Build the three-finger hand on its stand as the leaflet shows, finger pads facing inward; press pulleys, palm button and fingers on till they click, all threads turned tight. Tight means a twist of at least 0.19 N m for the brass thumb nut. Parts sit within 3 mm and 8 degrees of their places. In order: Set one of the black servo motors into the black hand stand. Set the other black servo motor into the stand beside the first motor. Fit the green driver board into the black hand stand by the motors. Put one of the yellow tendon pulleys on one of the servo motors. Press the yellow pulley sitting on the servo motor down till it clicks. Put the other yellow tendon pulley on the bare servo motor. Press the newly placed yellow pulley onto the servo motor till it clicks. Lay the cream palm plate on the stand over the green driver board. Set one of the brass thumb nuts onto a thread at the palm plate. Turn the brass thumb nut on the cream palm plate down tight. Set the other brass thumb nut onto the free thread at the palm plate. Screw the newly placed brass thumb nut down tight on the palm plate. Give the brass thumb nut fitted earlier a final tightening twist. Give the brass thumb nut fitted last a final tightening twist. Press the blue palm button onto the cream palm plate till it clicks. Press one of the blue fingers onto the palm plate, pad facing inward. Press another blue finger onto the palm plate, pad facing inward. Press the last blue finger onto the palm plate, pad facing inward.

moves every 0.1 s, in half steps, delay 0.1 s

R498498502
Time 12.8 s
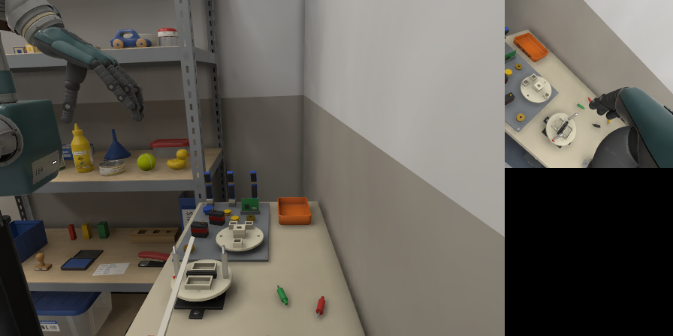C518 R433518382499600500599501513096t515488623i521606624m504606625r487607622l472604602e359497318

B501497503
B504488512
B509477523
B513467533
B515462538
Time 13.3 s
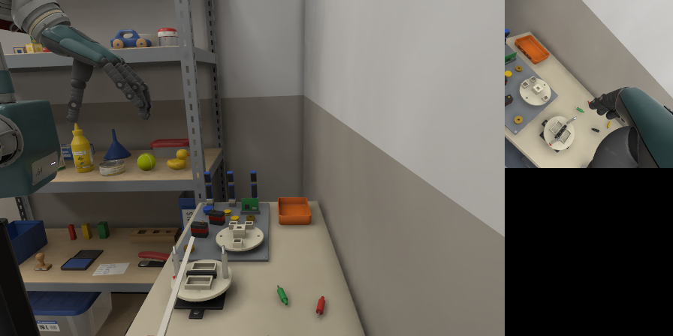C518 R436517381499600500599501516096t515488623i521606624m504606625r487607622l472604602e365497315

B516461538
R498500508 B514465534
B510473527
B506485517
hold
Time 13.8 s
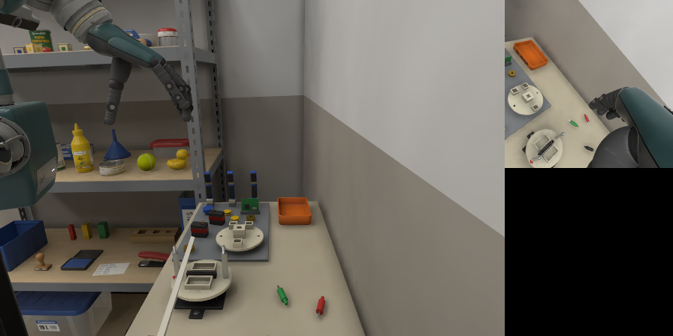C518 R454518377498600500596501529096t515488623i521606624m504606625r487607622l472604602e391496303

hold
hold
hold
hold
hold
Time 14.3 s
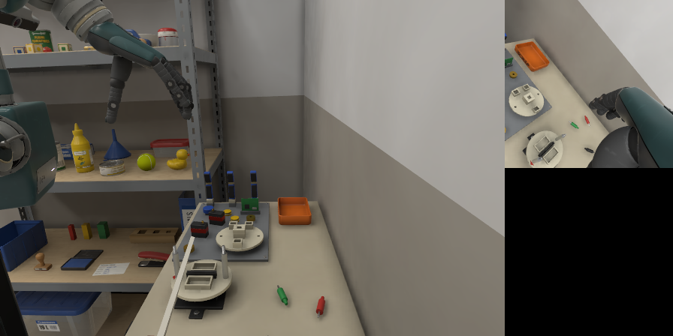C518 R454518378499600500596501530096t515488623i521606624m504606625r487607622l472604602e393497302

hold
hold
hold
hold
R498498502
R498488502e501498496
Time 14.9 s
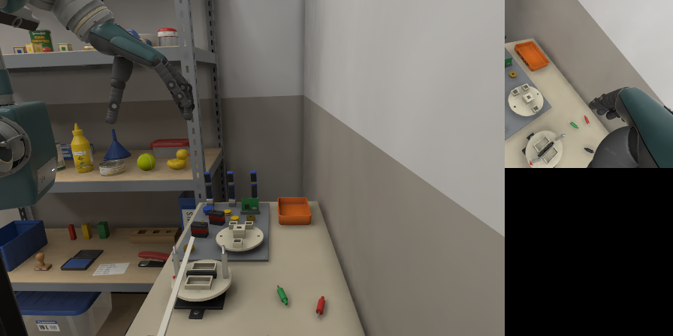C518 R454518377499600500596501530096t515488623i521606624m504606625r487607622l472604602e393497302

R498476502e501484496
R497462504e501470496
R497452504e500462498
R498446502e498458500
R496452501e498462498
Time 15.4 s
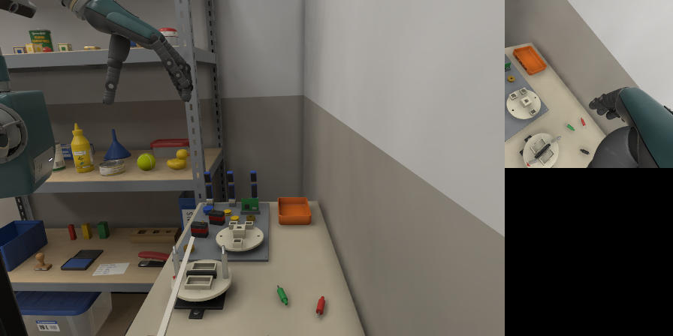C518 R454509377499600500596501530096t515488623i521606624m504606625r487607622l472604602e393489302

R496456501e501466496
R498458502e503466496
R498458502e503466496
R497456504e501464496
R497456504e500464498
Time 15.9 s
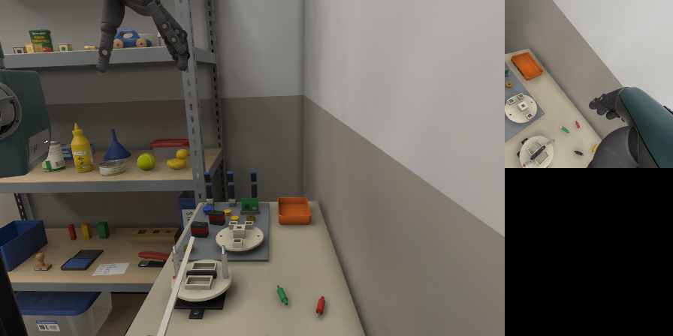C518 R454498377499600500596501530096t515488623i521606624m504606625r487607622l472604602e392477303

R498458502e501468496
R498460502e501468496
R498460502e501468496
R497460504e501468496
R495464503e503472494
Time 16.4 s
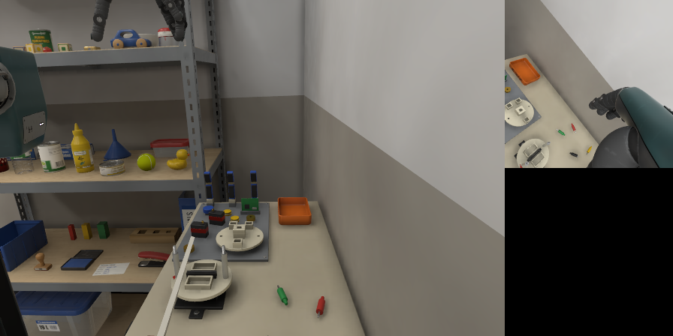C518 R454486377499600500596501530096t515488623i521606624m504606625r487607622l472604602e392466303

R496474501e505480493
R498488502
hold
hold
hold
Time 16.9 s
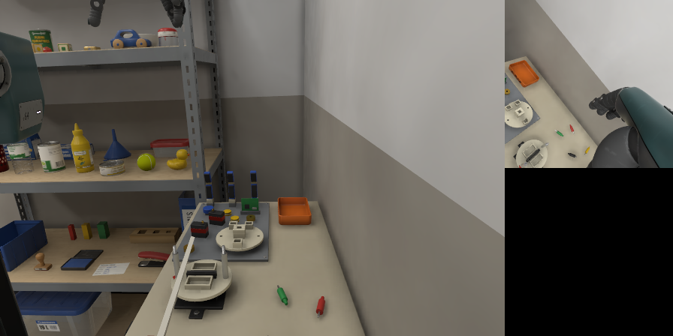C518 R454482377499600500596501530096t515488623i521606624m504606625r487607622l472604602e393461302

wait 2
Ri499500500m500495500r500499500
Ri497500500m500471496r500482501l500495503
Ri495500500m501447477r501452490l503467506
Rm502449460r502438461l507440489
Ri497500500m502471456r502458450l507444459
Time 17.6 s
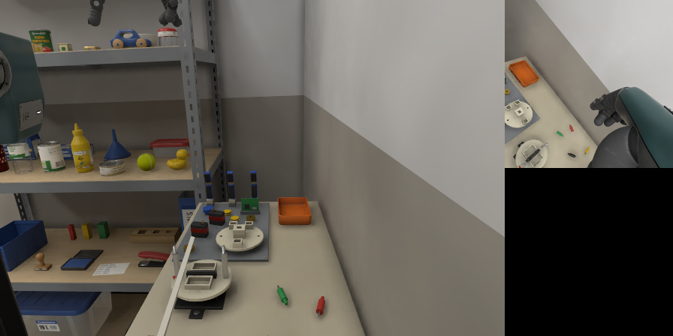C518 R454482377499600500596501530086t515488623i518605624m504573619r488583621l473593608e393461302

Rm501490473r501485463l502473455
Rr501499482l501496474
Rm500499497l500501493
Rr500500495l501500498
R498500500r500500498
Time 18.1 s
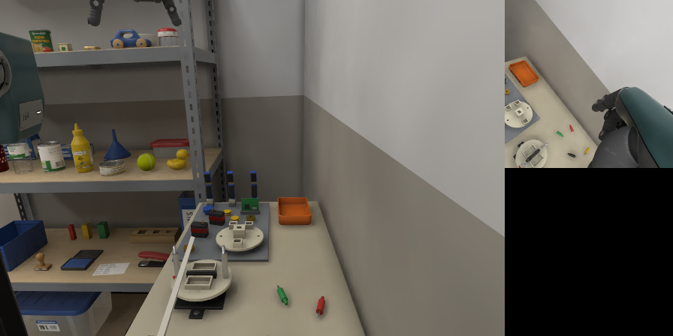C518 R454481377499600500596501530072t515488623i515605624m506543575r490540568l479539564e393461302

R499504496500498502500l501500498
R501508490499494504500l500500498e501522490
R506514483501492504500e502530488
R509522477501490506500e504540484
R510530471501486508500l500500499e506550483
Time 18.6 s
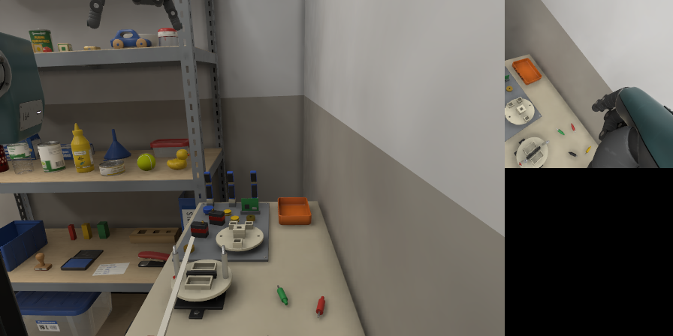C518 R455484375496600500594503533072t515488623i515605624m506543574r490540566l479539561e393464301

R512538471501480510500e508556483
R514546472503476510500e514564486
R517554476503470510500e522572489
R517564482503464510500e523576491
R518572490505460511500e531582496
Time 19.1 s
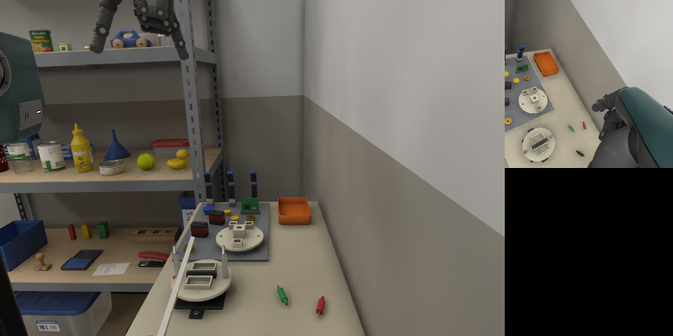C518 R459493368488599501587510548072t515488623i515605624m506543574r490540566l479539560e396478297

R518578502507454511500e538584503
R520584517507446509500e549582511
R518588531507442505500e552576519
R516588547510438501500e555570528
R512588560510432501500e558566534
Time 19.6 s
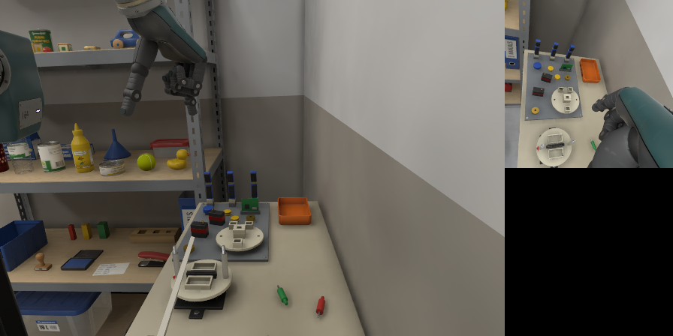C518 R464517368478598499552513584072t515488623i515605624m506543574r490540566l479539560e407500299

R506584570510428499500e563556543
R503580581511426495500e564548549
R498576587511426493500e565540555
R494570590511426491500e566532562
R487562591513426492500e566520566
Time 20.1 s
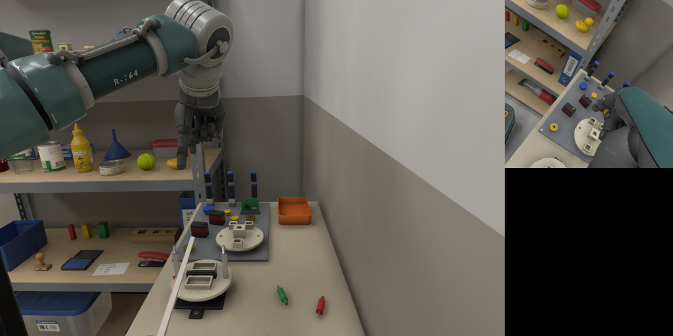C518 R466539387482598495489503599072t515488623i515605624m506543574r490540566l479539560e425515313

R483554591511426491500e561514567
R482548584510430489500e557508569
R481544576510434489500e551500566
R480538568509438491500e546492563
R480532560507444493500e542490562
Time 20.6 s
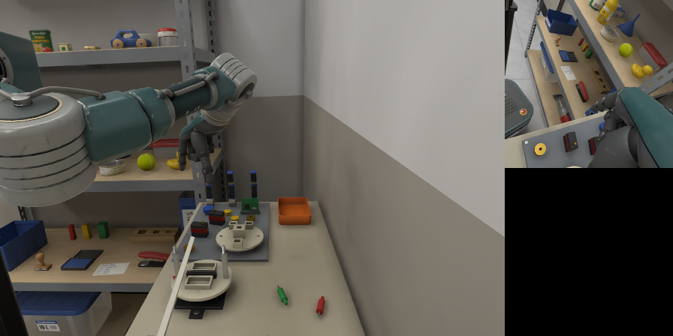C518 R462554410492600497429497571072t515488623i515605624m506543574r490540566l479539560e441518331

R483528550505450493500e535486555
R484524540503456494500e530482549
R485518532503462494500e524484544
R488514527503470496500e517490535
R491510519500478498500e514490528
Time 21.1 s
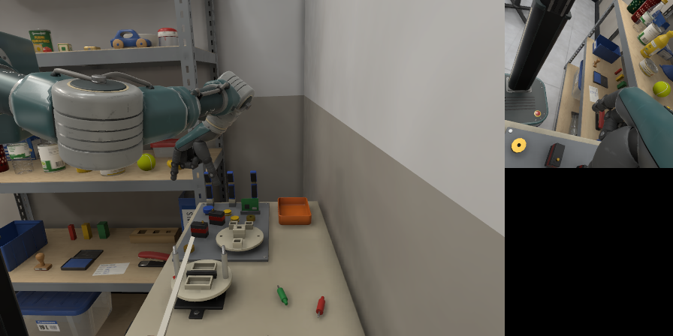C518 R459561423499600499405499532072t515488623i515605624m506543574r490540566l479539560e450514346

R494506511500484498500e509492519
R497502508
R497500504
R496500501500500500500
hold
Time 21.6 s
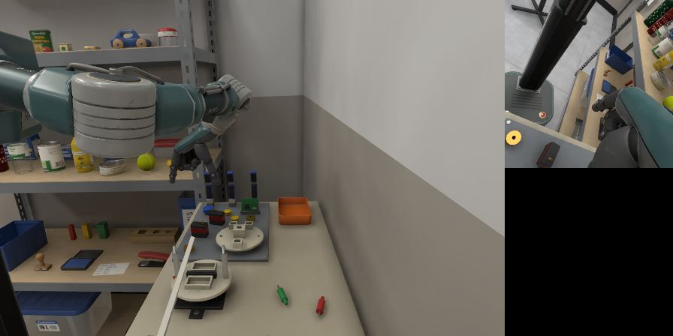C518 R458563426500600500402500520072t515488623i515605624m506543574r490540566l479539560e452513350

hold
hold
hold
R496498501
R495498503
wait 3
R496518499t500504501i500492501
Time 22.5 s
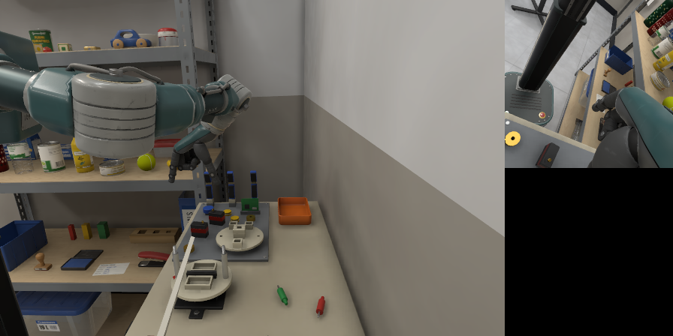C518 R457563426500600500402500520072t515488623i515605624m506543574r490540566l479539560e452513350

R496536499t500509501i500486501
R498544500t500511501i500485501
R498542502t500513500i500487500
R496542501t500512500i500494500
R496542501t500512500i500495500
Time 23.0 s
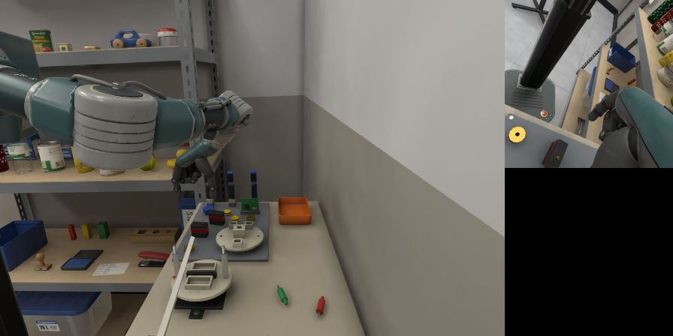C518 R457573426499600500402499520047t515503624i515586625m506543574r490540566l479539560e451517351

R498542502500498498500t500506500i500495500
R498540502t500504500e499510506
R498540502
R498538500t500509500i500491500m500500498r500500498l500501498
R498524500t500499500i500499500m500501500r500500499l501500500
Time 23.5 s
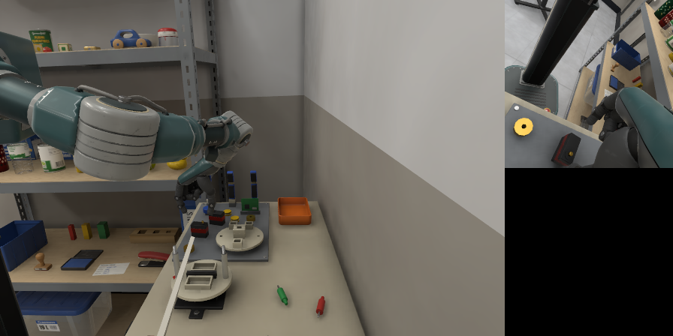C518 R457583426500600500402500520036t515511624i515580625m506543574r490540566l479539560e450521352

R498508502t500505500i500495500m500500499r500500499l501500500
Rt500498500i500504500m500500501r500500501
hold
R498502500i500504500
R500516500
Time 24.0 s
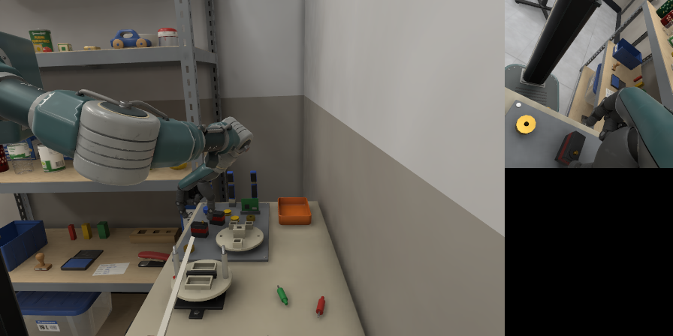C518 R457586426500600500402500520032t515514624i515579625m506543574r490540566l479539559e450522352

R500530500498500500500
R500534500
R500530500
R498518500
hold
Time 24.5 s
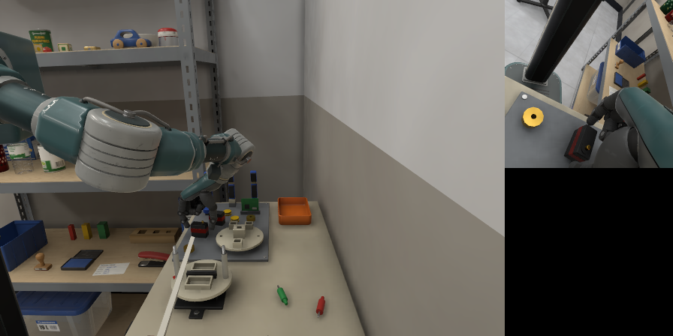C518 R458594425500600500402500520033t515513624i515580625m506543574r490540566l479539559e449525354

hold
hold
R498498502t500506500i500495500
hold
Ri500495500
Rt500504500i500495500
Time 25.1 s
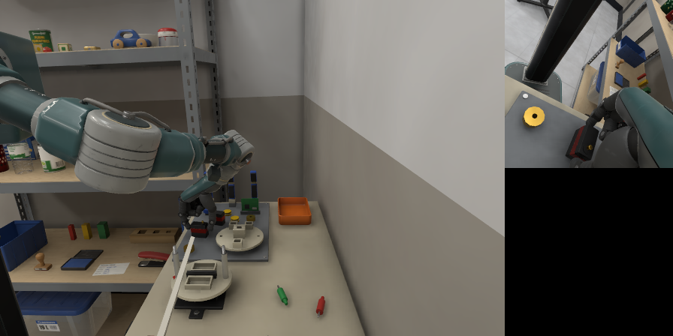C518 R458594425500600500402500520027t515517624i515576625m506543574r490540566l479539559e449526354

Rt500504500i500495500
Rt500504500i500495500
Rt500502500i500498500
Rt500506499i500494499m500500498r500500498l500500499
Rt500510498i501489498m500500497r500500497l500500497
Rt500511498m500500497r500500497
R498496502t501513497i502487497m500500497r500500497l501500497
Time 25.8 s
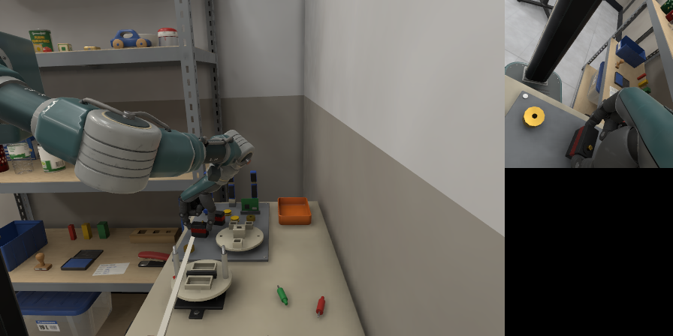C518 R458594425500600500402500520021t515521624i515572626m506544572r490540564l479539557e449526354

R496492501m500500497r500500497
R496474499500510500500i501487497m500500497r500500497l501501498
R498446498500528500500t501512498m500500497r500500497l500500498
R499430490502548500500e490468442
R501432478502560500500m500500497r500501497l500500498
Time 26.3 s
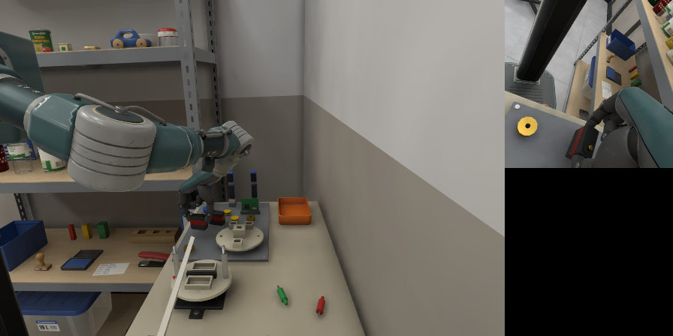C518 R458588425500600499404500529021t515522624i515571625m506544568r490540560l479540554e449524350

R502442468500566500500
R503454464500566500500m500500497l500501499
R504466460502566500500
R504474456502566500500m500501498r499501499l500501499
R506480454500568500500e446468426
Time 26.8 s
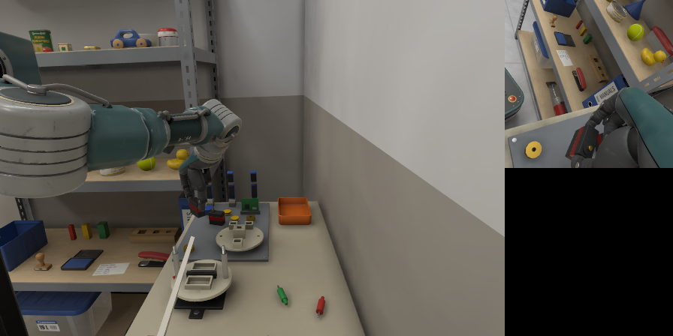C518 R460573415500600500441500581021t515521624i515571625m506544563r490541557l479540552e440516329

R506484454500568500500
R506488456500566500500m500501500r500502499l500501499
R504490456500566500500
R504494456500566498500
R504496454502566498500
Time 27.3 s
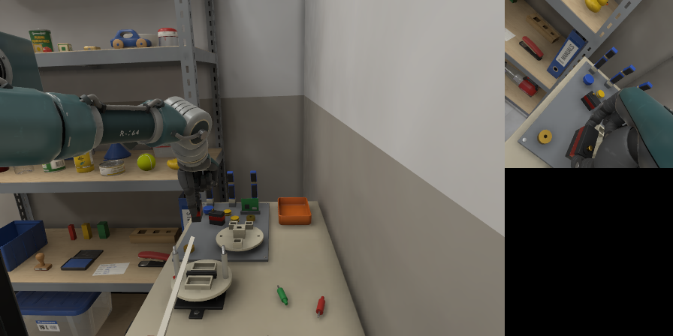C518 R462570403500600500500500600022t515521624i515571625m506545563r490543556l478542550e425508311

R504496454502568500500
R504498456500568500500
R506500456500566500500
R506500454500566500500
R505500452500568500500
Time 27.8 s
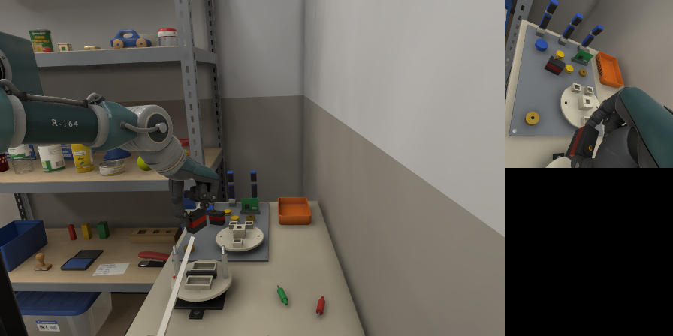C518 R464570390500600500558500581022t515521624i515571625m506545563r490543556l478542550e412502302

R505502452500568500500
R507506450500568500500
R507512447500568500500
R508522445500568498500
R507536447500566498500
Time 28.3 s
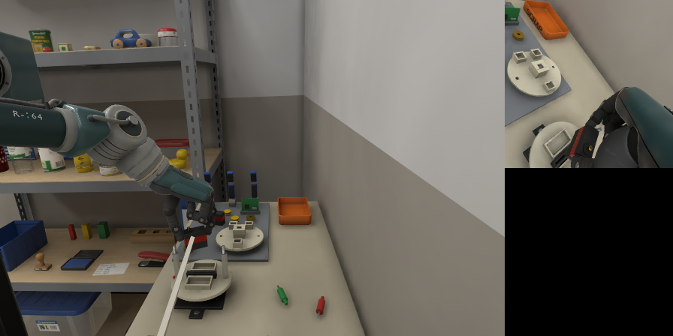C518 R467572378500600500593500538022t515521624i515571625m506545563r490543556l478542550e405499299

R506546458500556500500
R501550478500538500500
R499540492498520500500
R498520500
hold
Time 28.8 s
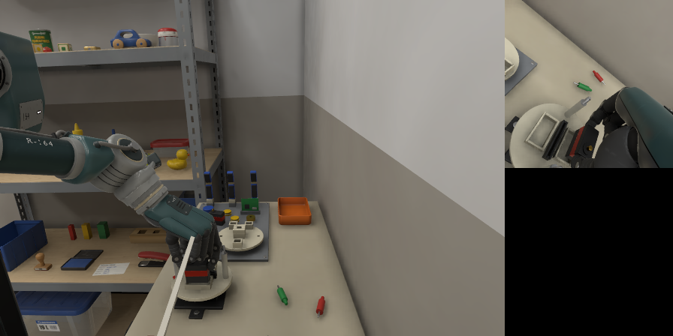C518 R469583368500600500600500495022t515521624i515571625m506545563r490543556l478542550e408503300

R496498501500500500500
hold
R497498504
R499500510500500502500
R498500514
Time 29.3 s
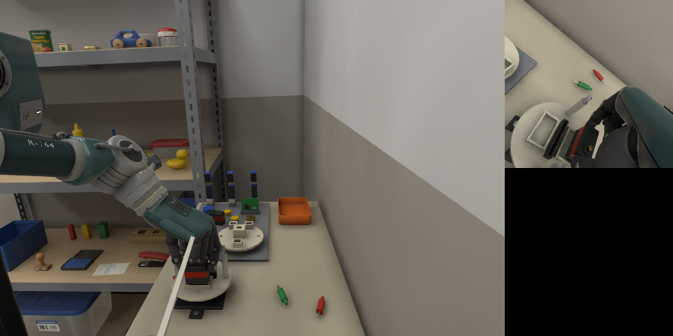C518 R468583369500600500600500495022t515521624i515571625m506545563r490543556l478542550e408503300

R497500510500500502500
R497502504
R498502502
R498502502
R498504502
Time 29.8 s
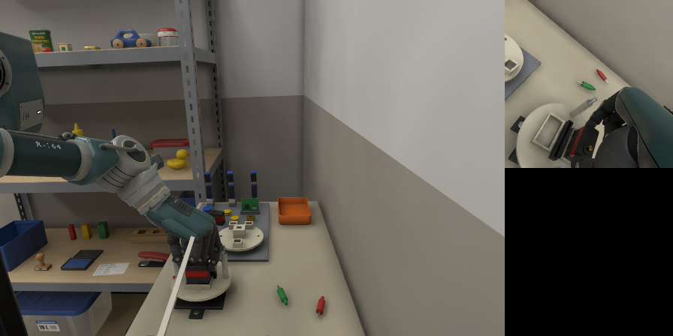C518 R468584370499600500600501495022t515521624i515571625m506545563r490543556l478542550e410505301

R498508502
R498508502
R496508501
R496508501
R498508502
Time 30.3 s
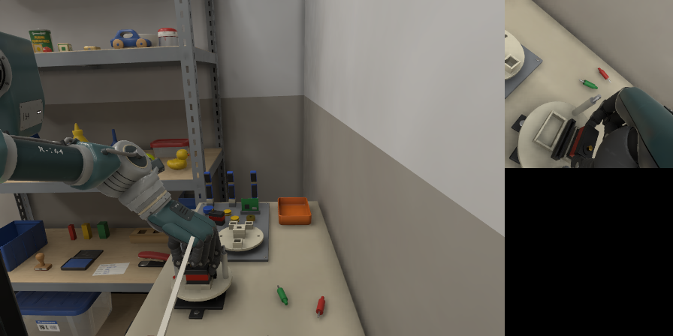C518 R468586370499600500600501495022t515521624i515571625m506545563r490543556l478542550e410506301

hold
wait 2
R498504500t500508499i501493499
Rt500501500i500499500
Rt500499500i500501500
R498502502t500499500i500502500
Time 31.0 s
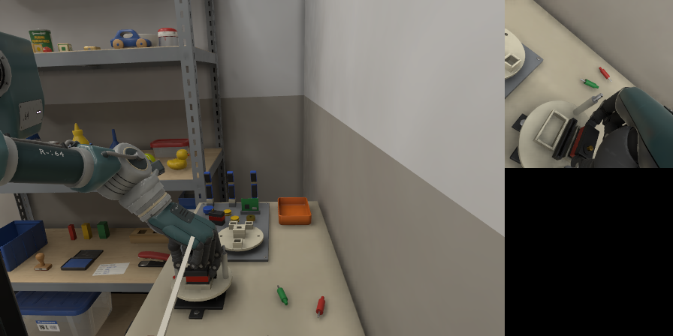C518 R468587370499600500600501495023t515521625i515572625m506545563r490543556l478542550e410506302

R498498502t500498500i500502500
Rt500498500i500502500
Rt500496500i500504500m500499503r500498502l500499502
R498494502t500497500m500498507r500499504l500499503
R498486502m500498507r500498507l501498506
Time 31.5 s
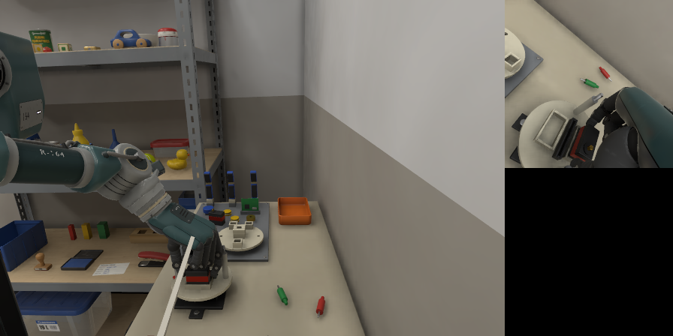C518 R468587370499600500600501495029t515517625i515576625m506545564r490542557l478541552e410506302

R496474501m500500507l500499504
R496452501m500500505r500500504l500500502
R497434508500498500500r500500502l500500502
R498434542500488500500r500500502
R499448581500478500500e538508517
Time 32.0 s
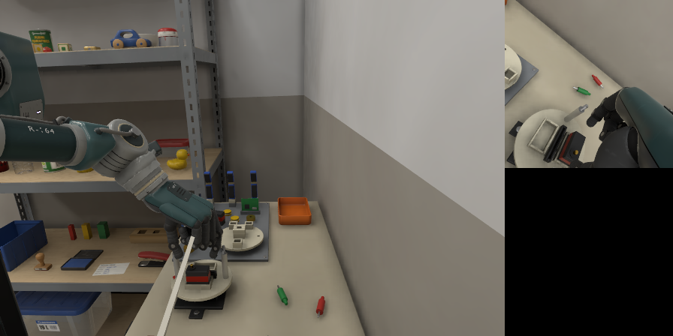C518 R468576371499600500600501497030t515515625i515578625m506543574r490541564l478540557e408503300

R499472607500462500500r500500501l501500502
R500490613500448500500r500499501
R497500609500440500500
R496498600500438498500m500500501l500499501
R497498596500436498500
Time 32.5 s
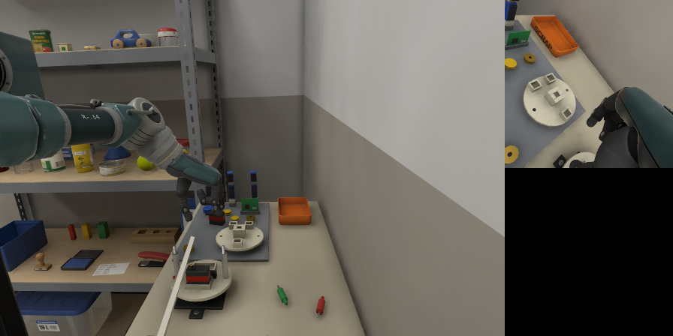C518 R468571396499600499594501533030t515515625i515578625m506543574r490540566l479540559e422508309

R499500595500436500500
R498500599502438500500e552506548
R498500603502438498500e555506556
R499498609502440498500
R497502609500446500500
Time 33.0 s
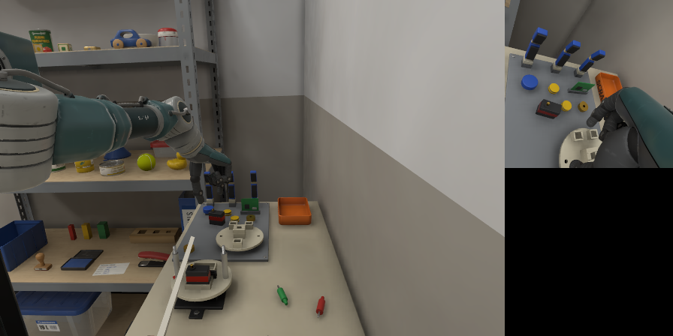C518 R468571422500600499560501580030t515515625i515578625m506543574r490540566l478539560e436512322

R497526591500462500500
R497552566502480498500
R495566534502492498500
R497562510
R498538500
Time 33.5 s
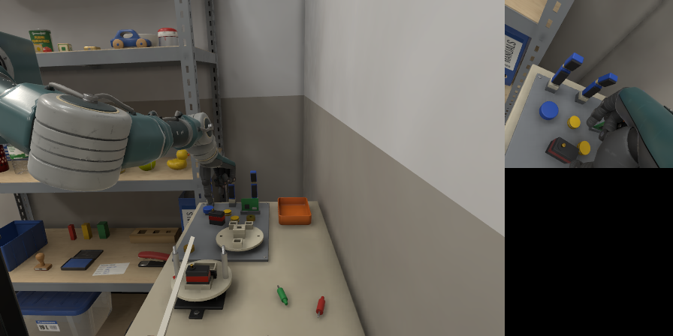C518 R467582443500600500533500594030t515515625i515578625m506543574r490540566l478539560e445519339

R498514500
hold
hold
R496516499
R494534497498500500500e498508502
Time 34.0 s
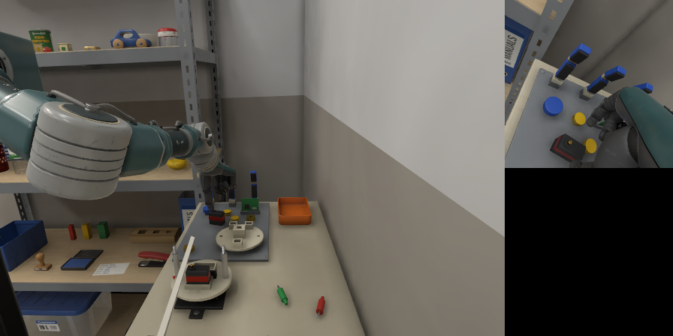C518 R468585443500600501533499594030t515515625i515578625m506543574r490540566l478539560e445522340

R494540497
R496532501
R496520501
hold
hold
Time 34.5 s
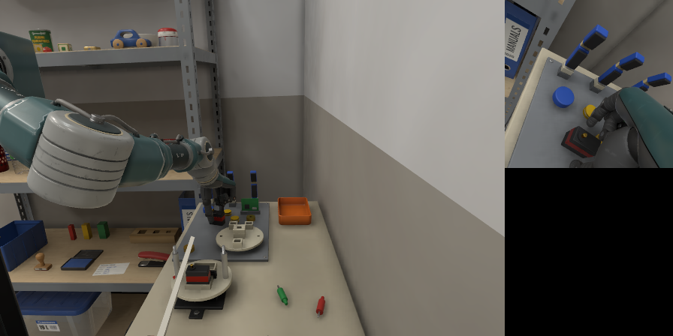C518 R467594442500600500533500594030t515515625i515578625m506543574r490540566l478539560e444525341

hold
Rt500506500i500495500
hold
Ri500495500
Rt500505500i500495500
Rt500505500i500495500
Rt500505500i500495500
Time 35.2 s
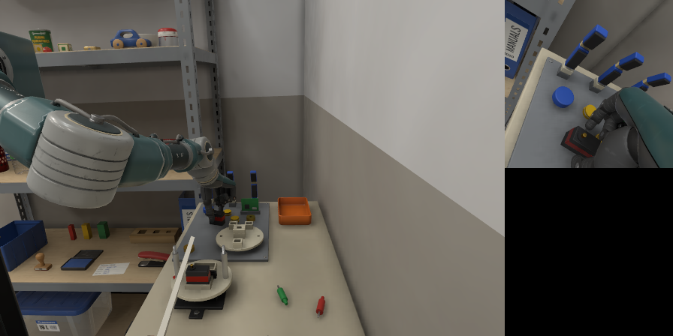C518 R467593442500600500533500594022t515521625i515573625m506543574r490540566l478539560e444525340

R498500502t500505500i500495500
Rt500505500i500494500
Rt500505500i500494500
Rt500505500i501494500
Rt500505500i501494500
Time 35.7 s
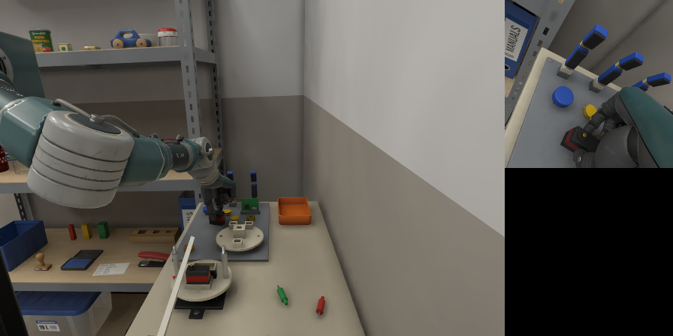C518 R467593442500600500533500594009t515530625i515564626m506543574r490540566l478539560e444525341

Rt500503499i500496499
Rt501508497i501492497m500500498r500500498l501501498
Rt501512496i502488496m500500497r500500497
R498496502m500500497r500500497l501500497
R498492502t501513496m500500497r500500497l501500497
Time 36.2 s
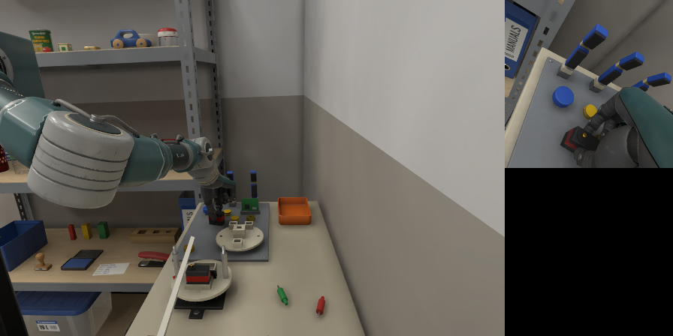C518 R467594442500600500533500594006t515531624i516561626m506543572r490540564l479540558e444525341

R497472492500498500500m500500497r500500497
R497446475500496500500m500500497r500500497l500500498
R498436445500492500500t501512497i502488496m500500497r500500497l500500498
R499448409500486500500
R498466383500482500500m500500497r500501498l500501498
